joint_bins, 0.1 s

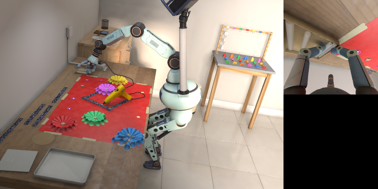R joints 9 44 73 32 38 -130, 666 -26 776, 34 26 -90, -19 96 20, 76, tips 0 -24 149, 7 4 142, -91 53 134. Torso joints 158. Base. Camera 103 2083 1722, 4 -89 -45, -99 -10 13

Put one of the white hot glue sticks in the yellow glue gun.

128 127 128 128 129 128 139 128 128 128 128 128 128 128 128 128 128 128 128 128
